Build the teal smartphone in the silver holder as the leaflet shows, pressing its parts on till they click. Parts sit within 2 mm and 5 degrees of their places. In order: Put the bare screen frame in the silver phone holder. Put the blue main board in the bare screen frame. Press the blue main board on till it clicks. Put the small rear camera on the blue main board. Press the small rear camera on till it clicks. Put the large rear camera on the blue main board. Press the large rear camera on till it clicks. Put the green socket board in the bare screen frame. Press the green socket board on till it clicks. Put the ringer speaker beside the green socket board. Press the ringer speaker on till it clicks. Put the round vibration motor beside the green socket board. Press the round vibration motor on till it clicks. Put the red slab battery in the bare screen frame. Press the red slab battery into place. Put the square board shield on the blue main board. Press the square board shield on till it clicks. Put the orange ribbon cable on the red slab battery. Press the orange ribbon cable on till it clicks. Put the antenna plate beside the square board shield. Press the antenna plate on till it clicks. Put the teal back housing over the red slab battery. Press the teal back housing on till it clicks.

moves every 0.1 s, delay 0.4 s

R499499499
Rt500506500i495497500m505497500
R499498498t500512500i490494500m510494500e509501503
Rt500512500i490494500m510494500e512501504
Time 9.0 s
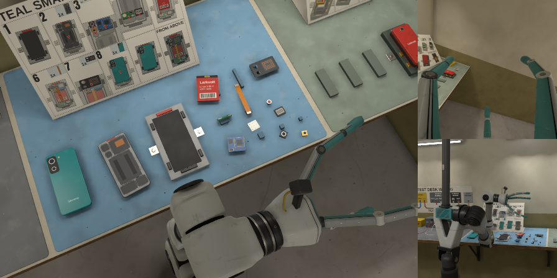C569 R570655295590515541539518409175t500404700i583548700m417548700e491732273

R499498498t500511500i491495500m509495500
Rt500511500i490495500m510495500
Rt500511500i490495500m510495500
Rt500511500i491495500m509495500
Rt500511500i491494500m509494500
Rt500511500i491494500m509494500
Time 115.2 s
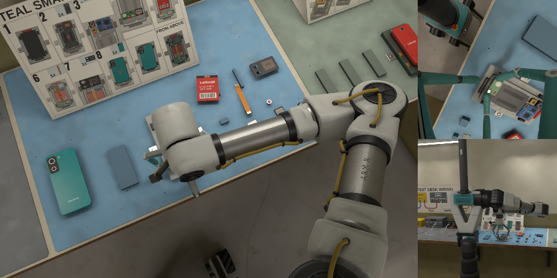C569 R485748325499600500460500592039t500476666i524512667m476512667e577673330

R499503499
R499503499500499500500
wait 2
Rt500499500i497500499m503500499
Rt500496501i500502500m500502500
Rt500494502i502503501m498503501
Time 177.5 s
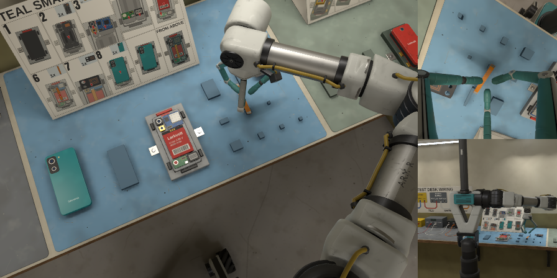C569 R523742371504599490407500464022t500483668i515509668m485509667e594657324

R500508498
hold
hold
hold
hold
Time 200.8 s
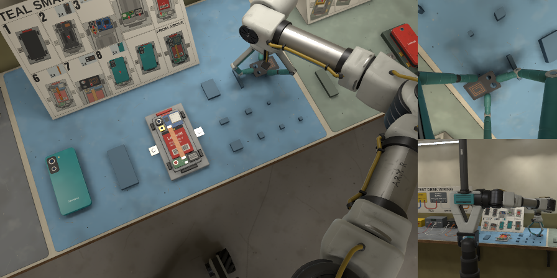C569 R535750397499600500419499559042t500472667i523513667m476514667e592661325

R499497499
R499494499
R499491499
R500490498
R500492498
hold
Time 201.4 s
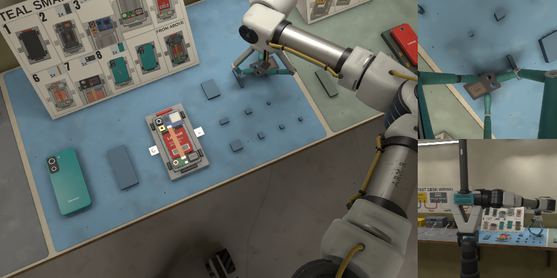C569 R535750397499600500419500559041t500473667i523513667m476514667e592661325

hold
R499498499
hold
hold
hold
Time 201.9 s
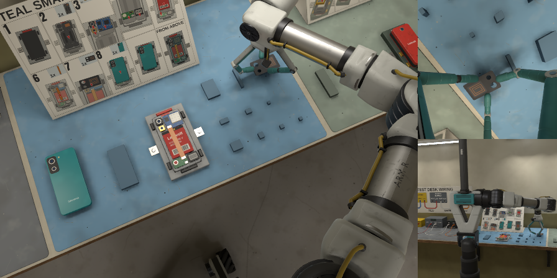C569 R535748397499600500419499559041t500473667i523513667m476514667e592661325

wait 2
R499493498
R496488496
R484486489
R470489479
R456494471e492499506
R448497466e488501508
R444498464
R442499463
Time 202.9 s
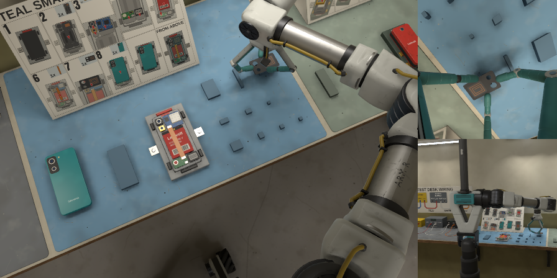C569 R534745396499600500419499559041t500473667i523513667m476514667e593660325

R442499462
R442499462
R442499462
R442499462
R442500462e466509513
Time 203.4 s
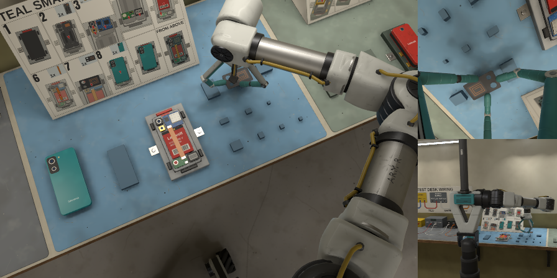C569 R514744383500600500419499559041t500473667i523513667m476514667e588661328

R442500463500500500500e463508513
R446499464e463507512
R452499468
R464501476
R476503484
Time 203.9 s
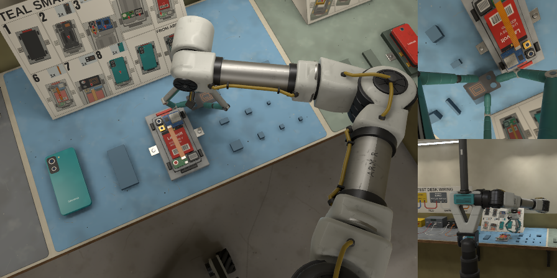C569 R491744368500600500419500559041t500473667i523513667m476514667e576665333

R488503491
hold
hold
hold
hold
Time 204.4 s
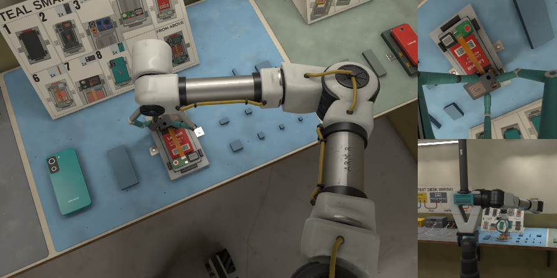C569 R473745356500600500419500559041t500473667i523513667m476514667e563668336

hold
hold
R500500499
hold
hold
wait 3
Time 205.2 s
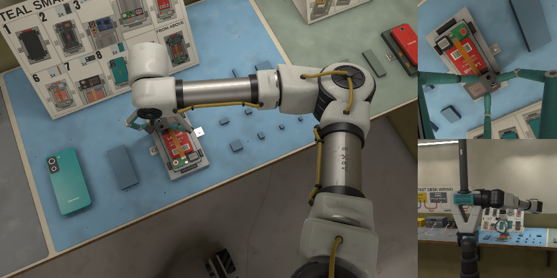C569 R472746355500600500419500559041t500473667i523513667m476514667e562669336

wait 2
R499501498
R499504498i496497498m505497498
R499505498
R499505498
hold
Rt500502499i497498498m503497498
Rt500501500i499499500m501499500
Rt500499500i501500500m499500500
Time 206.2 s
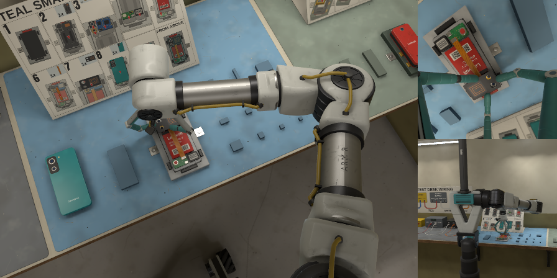C569 R472747355500600500419500559041t500473667i523513667m476514667e562669336

Rt500498500i501501500m499501500
R499498499t500497501i502501500m498501500
Rt500497504i503502500m497502503
Rt500497507i503502503m496502507
Rm497502506
Rm499500502
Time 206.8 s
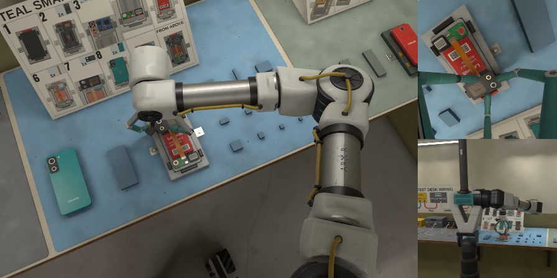C569 R472748355500600500419500559042t500472667i524513667m476514667e562670336

R500501499t500497502
R500499499t500497502
R500498499
R500496498t500496502
R501494498
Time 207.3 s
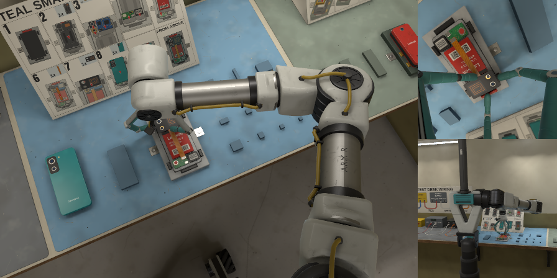C569 R472747355500600500419500559050t500470672i527516670m472517673e561669336

R500491498
R500491499t500501499i501501502
R499492499
hold
Ri500500501
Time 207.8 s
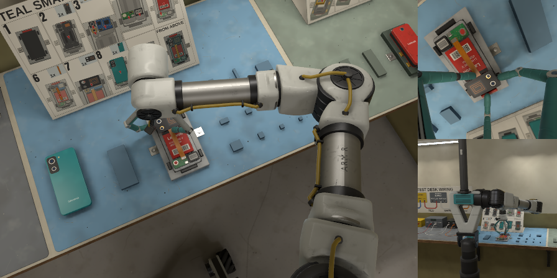C569 R472746355500600500419500559052t500466674i527516670m472516673e562669336

hold
hold
hold
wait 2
R500499498t500505494i496497495m504497495
hold
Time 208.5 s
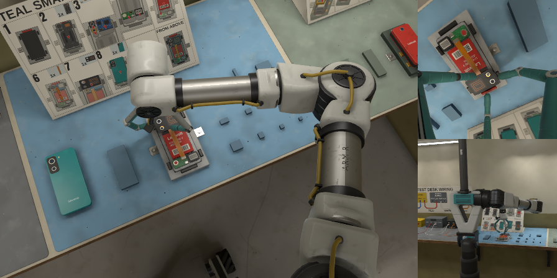C569 R472744355500600500419500559052t500467673i528516673m472516673e562668337

Rt500504496i496498496m504498496
R500499499t500503499i498499499m502499499
Rt500505500i495497500m505497500
Rt500505500m505497500
Rt500505500i495497500m505497500
Rt500505500i495497500m505497500
Rt500505500i495497500m505497500
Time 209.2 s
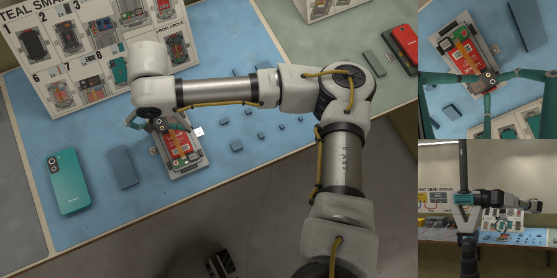C569 R472744355500600500419500559041t500474668i523513668m477513668e562668337

Rt500505500i495497500m505498500
Rt500505500i495497500m505497500
Rt500505500i495497500m505497500
Rt500505500i495497500m505497500
Rt500505500i495497500m505497500
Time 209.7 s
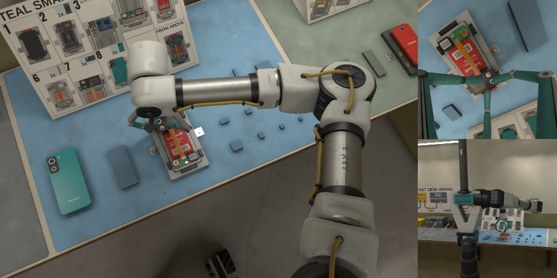C569 R472744355500600500419500559022t500482668i515508668m485508668e562668337

Rt500505500i495498500m505497500
Rt500505500i495498500m505497500
Rt500505500i495498500m504498500
Rt500501500i499499499m501499499
R500499499t500503498i496497497m505498497
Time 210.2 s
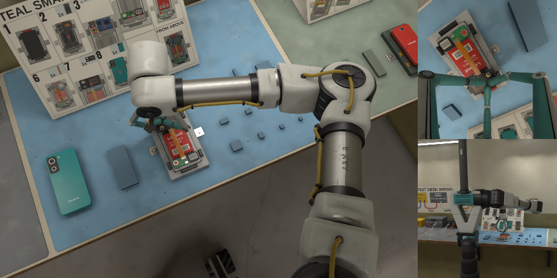C569 R472744355500600500419500559005t500491668i507504668m493504668e562668337

Ri495497497m505497497
R501499499
R502499499500500499500
R502500500
R502500500
R502500500
R503500500
R504500500
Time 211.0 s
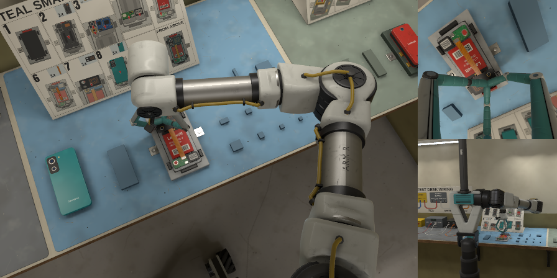C569 R472744355500600500419500559000t500494668i505503668m495502668e562668337

R504500500
R503500500
R502500500
hold
R501499500
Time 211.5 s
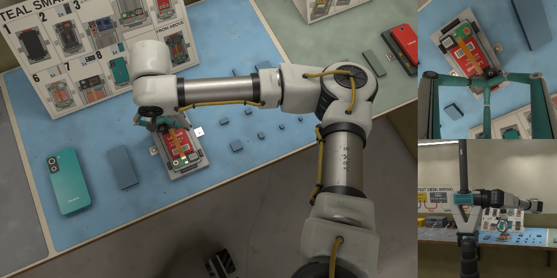C569 R473745356500600500419500559000t500494668i505503668m495502668e563668336

R501499499
R501499499
R501501499
R500504499
R500507499
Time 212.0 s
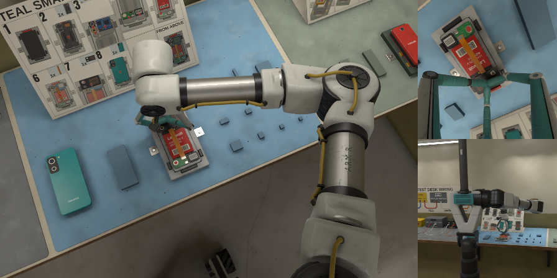C569 R474745356500600500419500559000t500494668i505503668m495502668e564668336

R499509499
R499510499
R499510499
R500511499t500507496i490495494m510495494
R500514499t500518488i478488484m522489484
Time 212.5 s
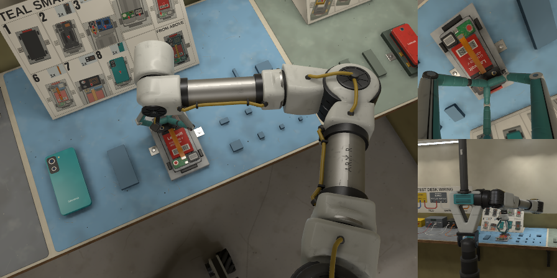C569 R475746356500600500419500559000t500494668i505503668m495502668e564669336

R500516499t500526480i469483473m532483473
R500517498t500526480i469482473m532483473
R501517498i469483475m532483475
R501517498
hold
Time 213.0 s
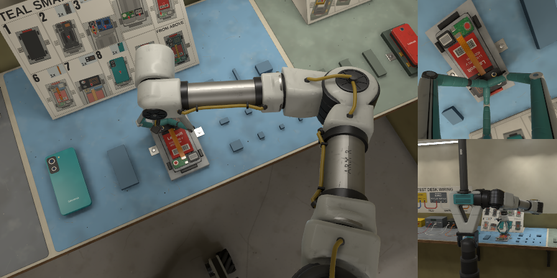C569 R475749356500600501419500559000t500495665i504502666m496501666e564670336

hold
hold
hold
hold
R501511498
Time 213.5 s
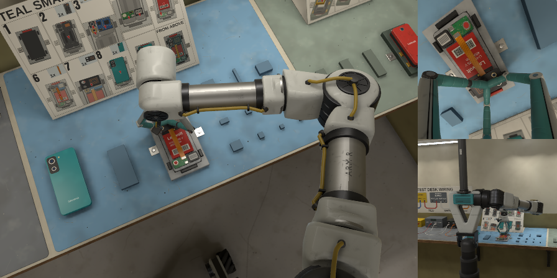C569 R474749357499600501419498559000t500497663i504502664m495501664e564671335

R501503498t500524483i470483477m531483477e500497501
R501489498t500513490i480489486m521489486e500490503
R499473497t500492500i502502499m498502499
R491458491500502499500t500477504i519512503m481512503
R480450482501505500500t500495504i505504503m496504503
R467462471501508499500t500497503i506504503m494504503
R456477463500511499500t500498501i504502501m497502501
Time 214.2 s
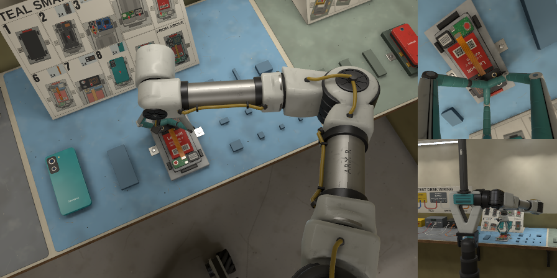C569 R475749356500600500419500559000t500496664i504501665m496501664e564670336

R449489459500513500500t500487500i511506500m489507500
R446495457500514500500t500483508i515508508m485509508e452506505
R446497456500515500500t500483522i515509522m484509522e450506503
R446497456500515500500t500484530i514509530m485508530e448506501
R446497456500515501500t500487521i512507521m488507521e447507498
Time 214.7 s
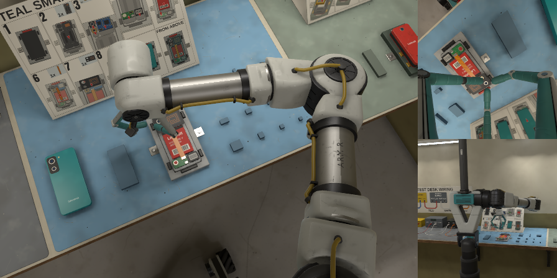C569 R464734348501600501425500566025t500481668i516509668m484509668e557665339

R446497456500515501500t500486509i512507510m488507510e446507495
R446497456500514501500
R446498456500514500500
R449498458500513500500t500498500
R454498462500512500500
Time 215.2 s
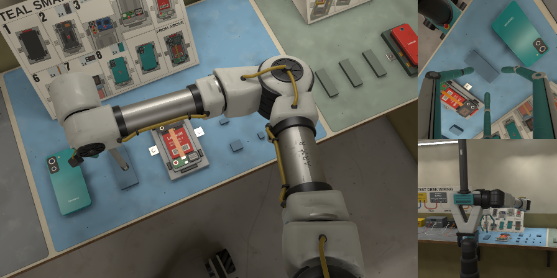C569 R442733330501600500440500580080t500454699i540523699m460523698e535668339

R466500471500509501500
R478502481500506501500
R489503490
hold
hold
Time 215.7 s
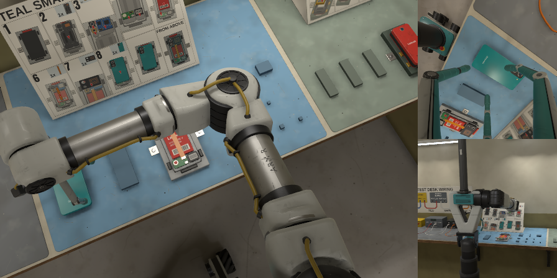C569 R422732313501600500457500590095t500446700i547527700m453527700e511670334

hold
hold
hold
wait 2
R499504498
R499510498500501500500
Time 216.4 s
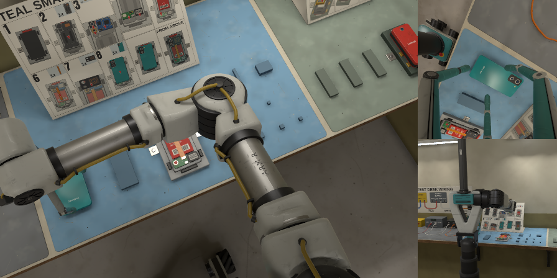C569 R418733310500600500460500592095t500446700i547527700m453527700e506671332

R499520498
R500526498
R500525498
R500518498
R500510498
hold
R499501499
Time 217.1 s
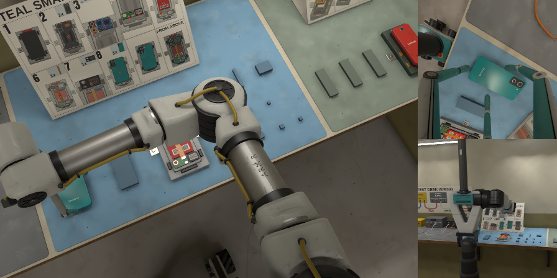C569 R418739309500600500461500592095t500446700i547527700m453527700e506674331

Re501497501
Rt500503500i498499500m502499500
Rt500505500i496498500m504498500
Rt500505500
Rt500505500i496498500m504498500
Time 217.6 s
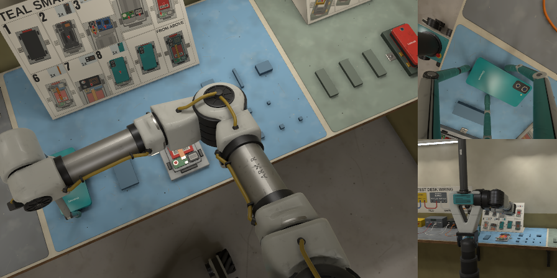C569 R418743309500600500461500592095t500446700i547527700m453527700e507677331

Rt500505500i496497500m504498500
Rt500499500i500500499m500500499
Rt500503499i495497499m506497499
Rt500508499i489494499m511493499
Rt500509499
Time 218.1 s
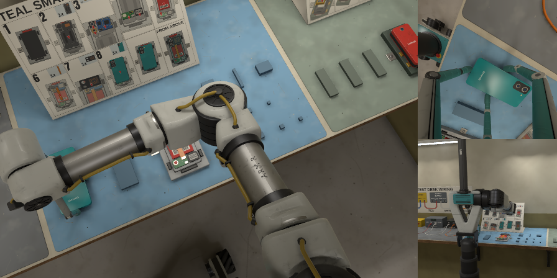C569 R418744309500600500461500592087t500451700i543525700m456525700e507676331

Ri489494499m511494499
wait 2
R500496499
R500491499
R503484500
R508479502
R524481508
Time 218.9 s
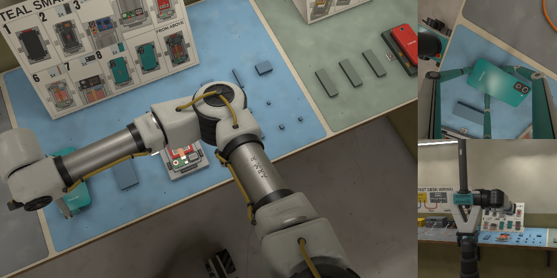C569 R418744309500600500461500592083t500453699i542524700m457524699e507676331

R541487515
R556494521
R562497524500499500500e565496514
R565499524
R565499524
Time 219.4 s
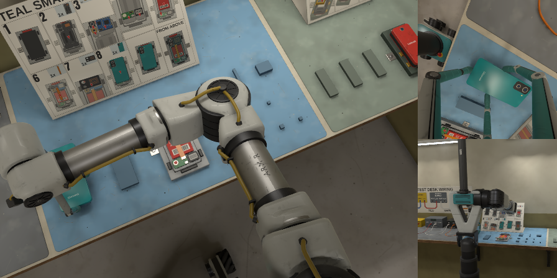C569 R420738310500600500461500592083t500453699i542524700m458524699e509674332

R566499524
R566499524i489495499m512496499
R566500524500499499500
R565500524
R561499523e564487488
